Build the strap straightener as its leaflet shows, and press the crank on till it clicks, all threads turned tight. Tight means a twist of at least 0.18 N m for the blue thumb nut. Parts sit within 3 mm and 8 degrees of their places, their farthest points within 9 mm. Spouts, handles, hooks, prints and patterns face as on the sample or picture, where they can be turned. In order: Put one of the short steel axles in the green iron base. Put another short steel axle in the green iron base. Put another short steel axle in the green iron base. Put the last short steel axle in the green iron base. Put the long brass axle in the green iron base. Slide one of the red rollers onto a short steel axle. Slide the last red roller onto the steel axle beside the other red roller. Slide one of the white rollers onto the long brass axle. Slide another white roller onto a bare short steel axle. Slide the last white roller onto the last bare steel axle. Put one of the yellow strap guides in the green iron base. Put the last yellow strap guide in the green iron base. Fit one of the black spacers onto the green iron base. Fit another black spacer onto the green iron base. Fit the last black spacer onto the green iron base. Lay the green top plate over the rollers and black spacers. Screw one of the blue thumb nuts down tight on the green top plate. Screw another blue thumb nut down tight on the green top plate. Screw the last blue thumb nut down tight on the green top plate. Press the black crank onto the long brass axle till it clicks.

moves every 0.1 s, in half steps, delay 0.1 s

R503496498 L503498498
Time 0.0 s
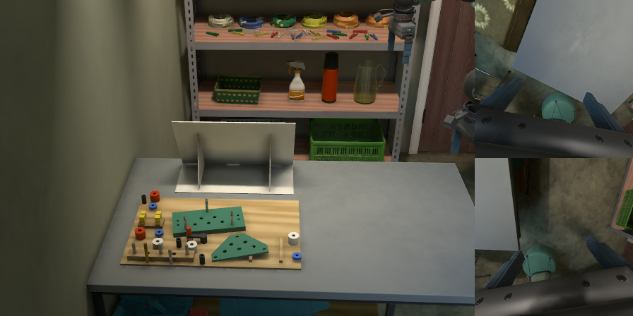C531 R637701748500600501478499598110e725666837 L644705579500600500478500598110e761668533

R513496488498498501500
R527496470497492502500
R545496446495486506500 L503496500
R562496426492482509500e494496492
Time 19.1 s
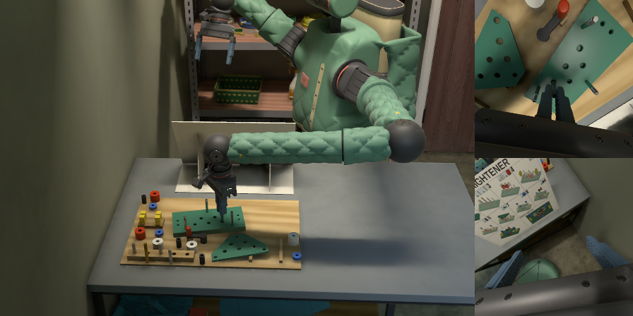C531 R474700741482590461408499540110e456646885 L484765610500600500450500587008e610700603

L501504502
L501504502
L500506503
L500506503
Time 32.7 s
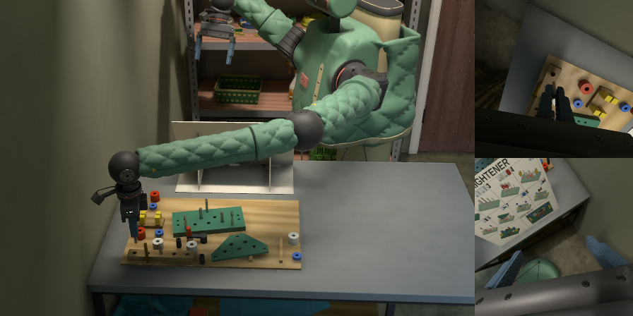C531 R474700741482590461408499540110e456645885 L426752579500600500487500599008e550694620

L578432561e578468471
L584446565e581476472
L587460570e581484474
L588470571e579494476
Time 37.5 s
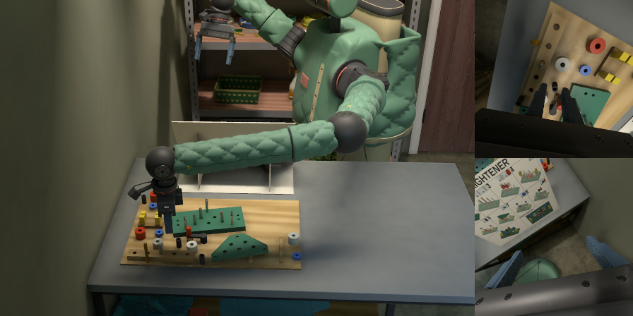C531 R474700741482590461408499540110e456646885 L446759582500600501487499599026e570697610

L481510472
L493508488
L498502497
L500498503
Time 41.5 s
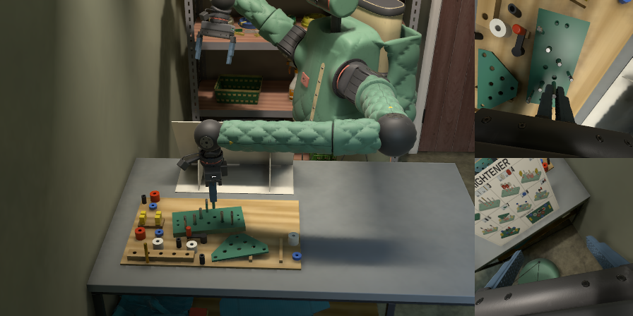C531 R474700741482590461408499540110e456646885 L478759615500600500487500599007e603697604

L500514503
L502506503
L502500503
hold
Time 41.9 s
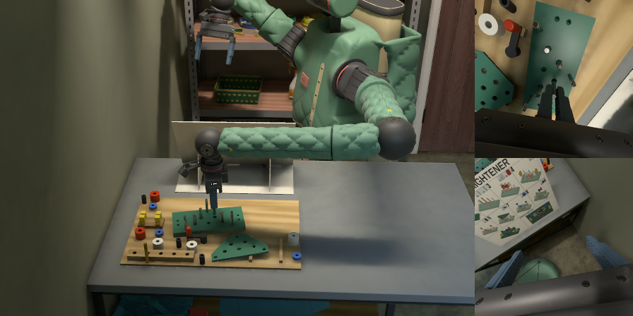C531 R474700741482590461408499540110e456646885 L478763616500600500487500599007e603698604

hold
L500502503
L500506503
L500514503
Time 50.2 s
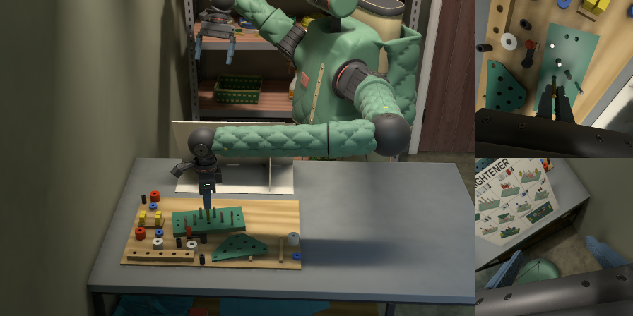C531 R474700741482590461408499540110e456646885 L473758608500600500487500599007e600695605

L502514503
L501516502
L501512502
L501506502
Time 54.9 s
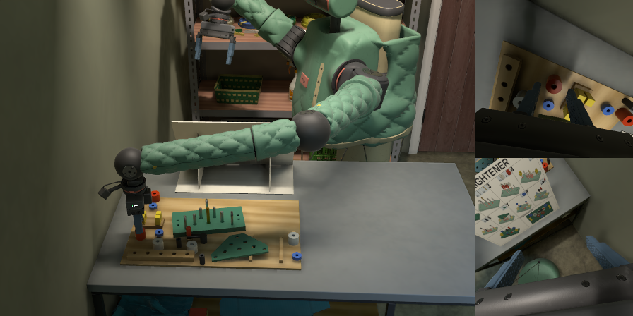C531 R474700741482590461408499540110e456646885 L424768598500600500487500599045e549699619

L501528502
L500520503
L501510504
L502502503
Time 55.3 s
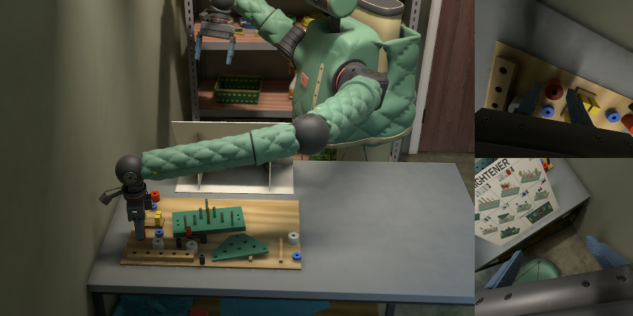C531 R474700741482590461408499540110e456646885 L424774598500600500487500599045e548702618

hold
hold
L500496503500500500481
hold
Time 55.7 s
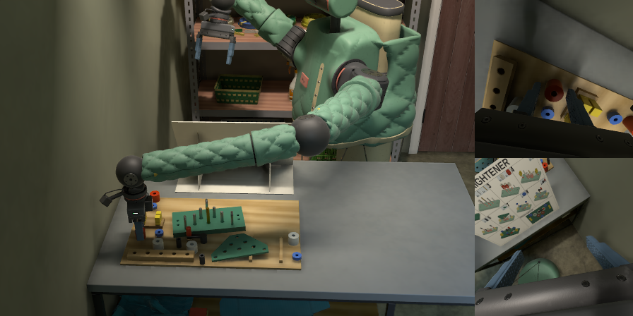C531 R474700741482590461408499540110e456646885 L424774598500600500487500599045e548703618

hold
hold
L502492503
L502474503e483494510
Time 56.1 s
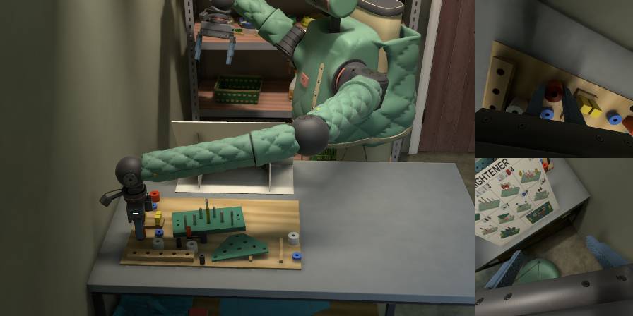C531 R474700741482590461408499540110e456646885 L424774598500600500487500599030e548703618

L504454502
L515444506
L532448513
L561454524e551480482
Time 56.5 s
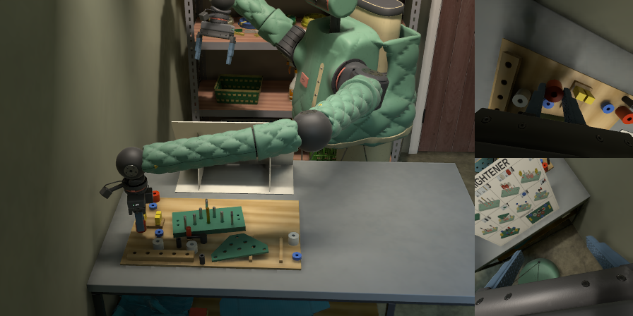C531 R474700741482590461408499540110e456645885 L427765599500600500487500599030e552698617

L586464535e574480472
L602468539e589486469
L604470539e590492470
L604474539e588496474
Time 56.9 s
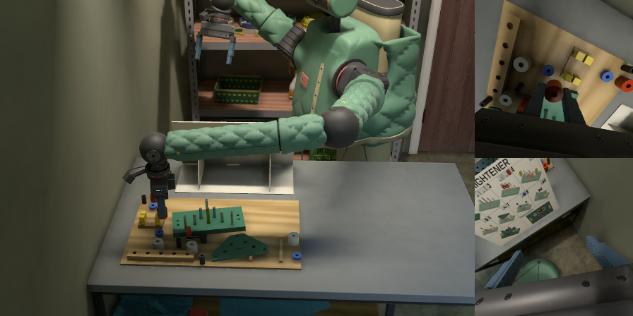C531 R474700741482590461408499540110e456645885 L443759605500600500487500599030e567693612

L600476540e584498479
L594482539e577504482
L580492533e562510486
L551504522e534510492
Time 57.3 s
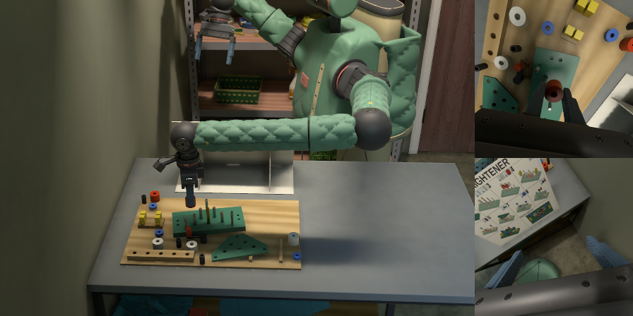C531 R474700741482590461408499540110e456646885 L465756613500600500487500599030e591693606

L524514509
L505512504500500500500
L502506503
L502500503
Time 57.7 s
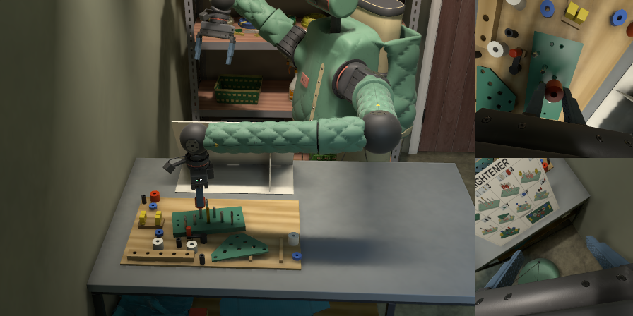C531 R474700741482590461408499540110e456646885 L468759614500600500487500599030e594694606

hold
hold
hold
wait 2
L500496503
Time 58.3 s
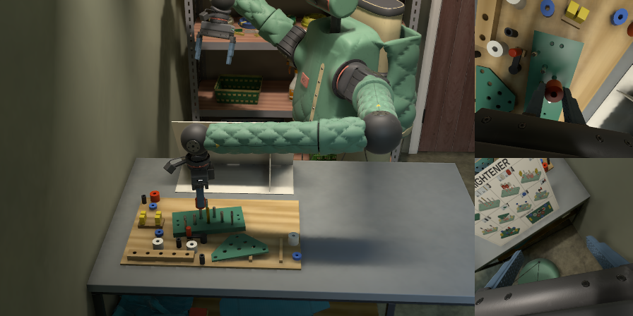C531 R474700741482590461408499540110e456646885 L468759614500600500487500599030e594694606

hold
L500496503
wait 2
L500502503
L500508503
L502514503
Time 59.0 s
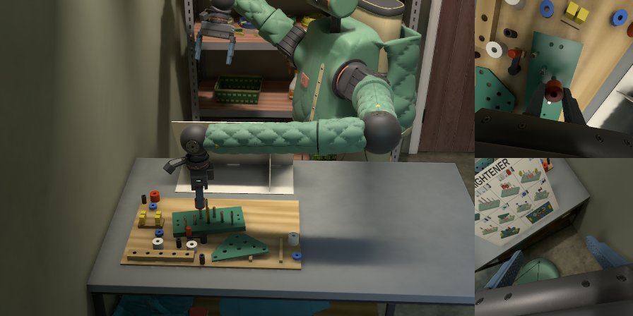C531 R474700741482590461408499540110e456646885 L467759614500600500487500599030e594694606

L502520503
L501534502
L500546503e482516499
L501538502e484512499
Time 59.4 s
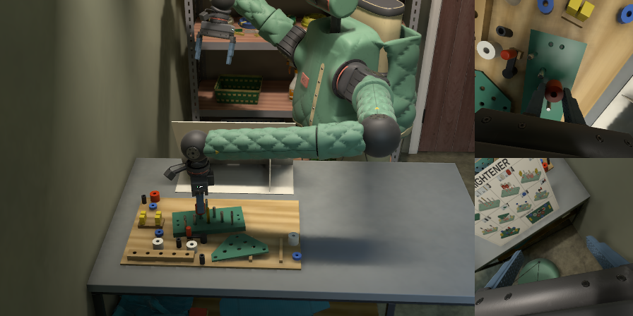C531 R474700741482590461408499540110e456646885 L467767614500600500487500599030e593697605

L501522502
hold
hold
hold
L501498504500500500510
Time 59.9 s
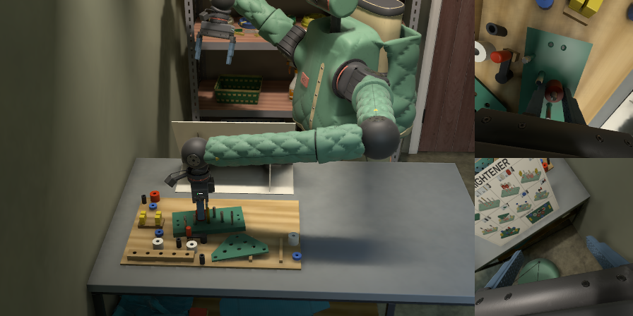C531 R474700741482590461408499540110e456646885 L467770614500600500487500599030e593698605

L501498504500500500504
L501496504
L501476502
L501452502
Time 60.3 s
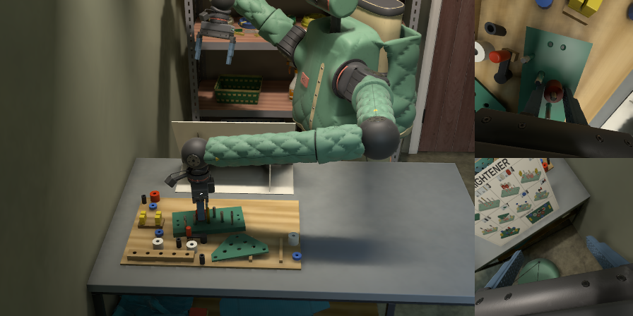C531 R474700740482590461408499540110e456646885 L467769614500600500487500599034e593698605

L500436503
L495436506e483478508
L477454520500502500500e463480510
L458476537500504500503e441482514
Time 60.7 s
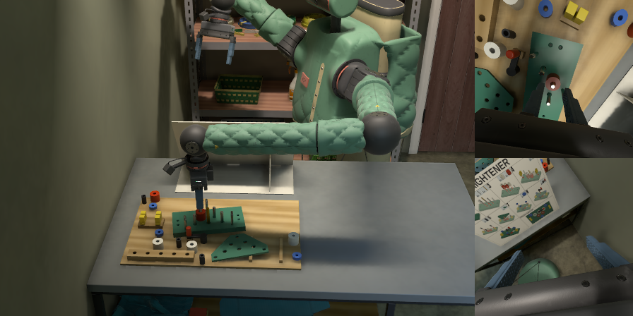C531 R474700741482590461408499540110e456646885 L466758616499600500488500599034e592693606

L437500552499508498500
L426512561499508498500
L417518570500508500500e398500527
L417516570501508502500e396500531
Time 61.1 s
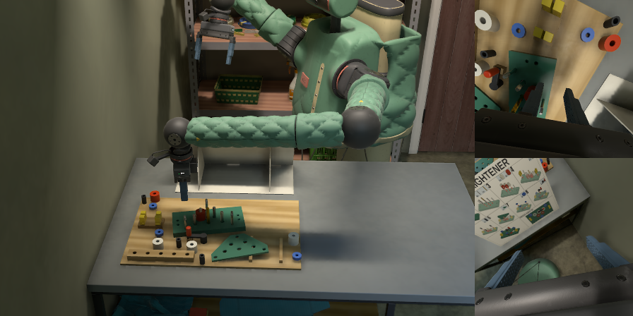C531 R474700741482590461408499540110e456646885 L453759625501600500492500600037e580692609

L419516568498508501500e398502534
L421516564498508501500e399508535
L429518558500506500500e409512535
L440518550501506502500e421514532
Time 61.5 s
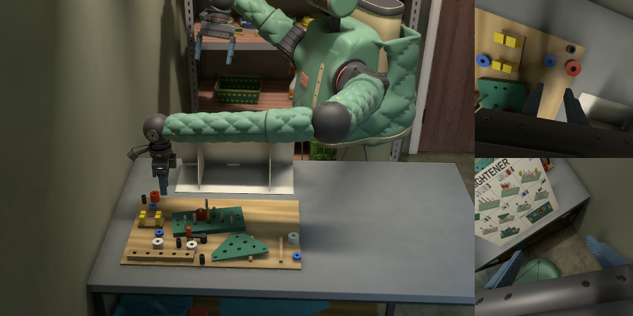C531 R474700741482590461408499540110e456645885 L436764639500600500498500600037e562691615

L463514530
L480512517
L495508506
L500502503500502500500
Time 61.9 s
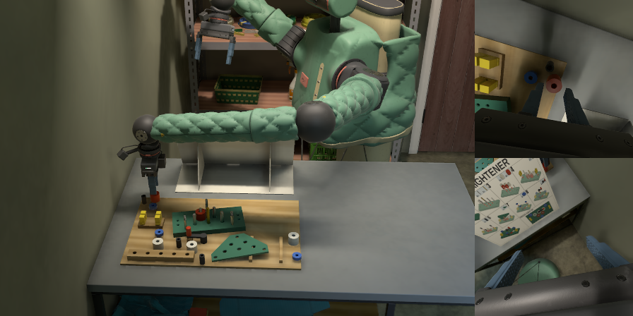C531 R474700741482590461408499540110e456645885 L429768645500600500500500600037e552693619

hold
L501498502
hold
hold
hold
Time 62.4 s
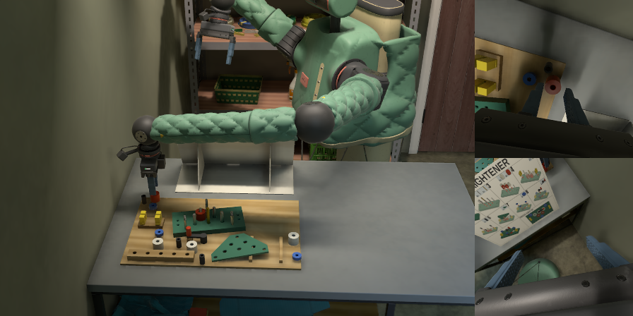C531 R474700741482590461408499540110e456645885 L428768645500600500501500600037e551693619

hold
L503496500
hold
L503496500
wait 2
L501512502
L501526502
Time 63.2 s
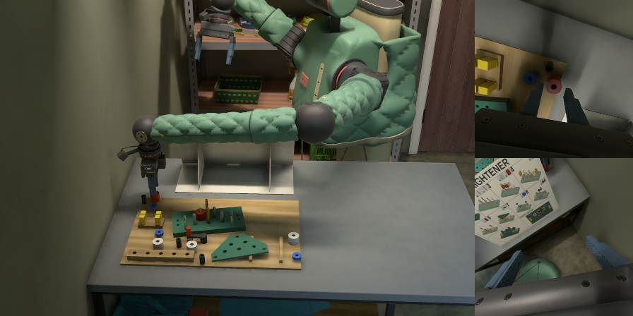C531 R474700741482590461408499540110e456645885 L429768644500600500501500600037e552693619

L503530500
L501520502
L501510502
L502504503
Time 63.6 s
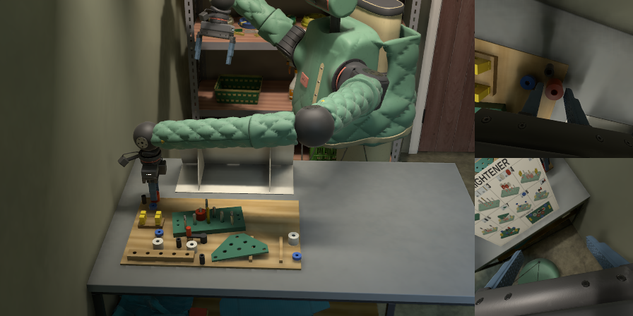C531 R474700741482590461408499540110e456645885 L429773644500600500501500600037e551696618

hold
hold
L501496502498500501490
hold
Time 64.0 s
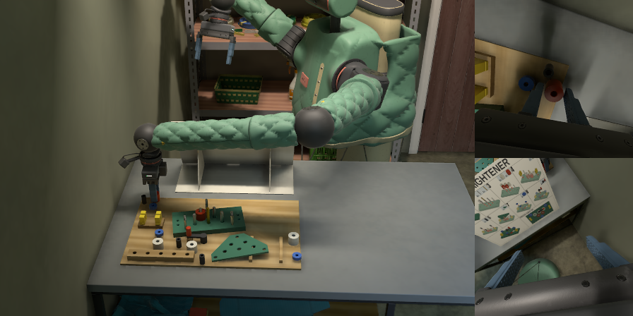C531 R474700741482590461408499540110e456645885 L429774644500600500501500600037e551696618

hold
hold
L503494500
L511478494
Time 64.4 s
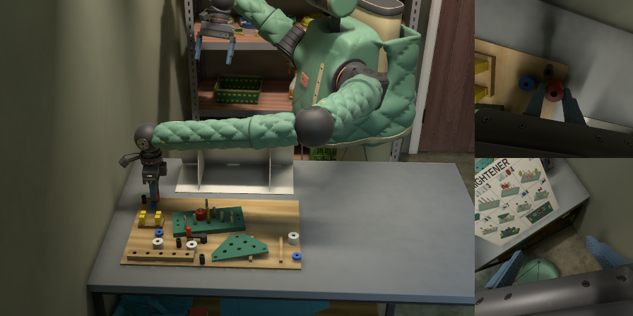C531 R474700741482590461408499540110e456645885 L429774644500600500501500600030e551696618

L523462488500498500496e515488496
L550452473500496500500e539484486
L574454459500494500500e562488476
L590456450502494499500e580494470
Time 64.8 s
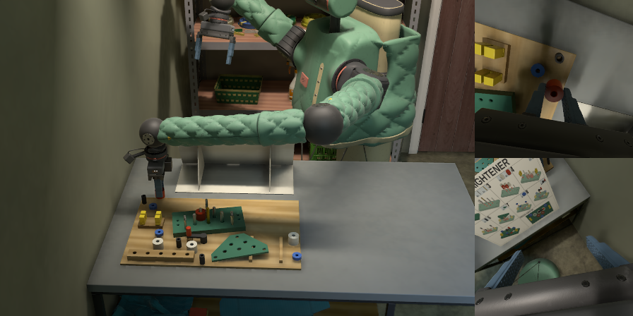C531 R474700741482590461408499540110e456645885 L436767640499600499499501600030e557693616

L590460450502494499500e581498472
L589458449500494500500e581500474
L590458447499492498500e580502477
L590460450500494497500e580506480
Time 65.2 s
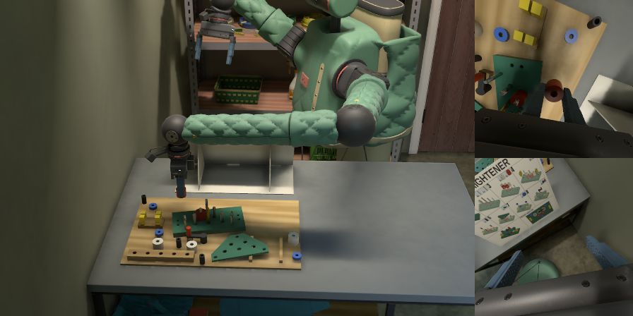C531 R474700741482590461408499540110e456646885 L454759629499600500494500600030e577691610

L590460450499494498500e580506483
L585466454500494500500e576512485
L576476458500494500500e564514489
L553500470e540516493
